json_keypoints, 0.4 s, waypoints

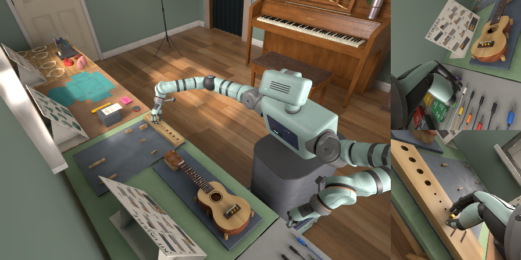R 557 -596 49, 0 0 -100, 92 40 0, 17, tips 12 24 105, 20 54 105, 6 54 105. L 472 353 202, 0 0 -100, -94 35 0, 0, tips 18 -37 68, 15 -41 105, 5 -37 62. Base. Camera 920 565 1003, -35 -66 -66, -85 52 -7
{"right": {"points": [556.4, -596.2, 168.8, 539.6, -603.0, 48.7, 573.5, -588.2, 48.8], "thumb": [12.4, 24.4, 104.9], "index": [20.4, 53.7, 105.4], "middle": [5.5, 54.2, 105.2]}, "left": {"points": [472.5, 353.0, 322.3, 462.5, 356.7, 202.4, 481.3, 349.8, 202.3], "thumb": [17.8, -37.4, 67.7], "index": [14.8, -40.8, 104.8], "middle": [5.3, -36.9, 62.2]}, "base": [0.0, 0.0, 0.000]}

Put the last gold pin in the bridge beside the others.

{"right": {"points": [557.8, -596.9, 169.8, 548.7, -600.3, 49.8, 567.1, -592.3, 49.9], "thumb": [12.4, 34.5, 104.9], "index": [19.9, 45.2, 105.5], "middle": [5.5, 45.7, 105.3]}, "left": {"points": [472.6, 352.8, 322.3, 462.7, 356.5, 202.4, 481.4, 349.5, 202.3], "thumb": [18.6, -37.1, 68.0], "index": [14.3, -40.9, 105.1], "middle": [5.2, -36.9, 62.1]}, "base": [0.1, 0.0, -0.001]}
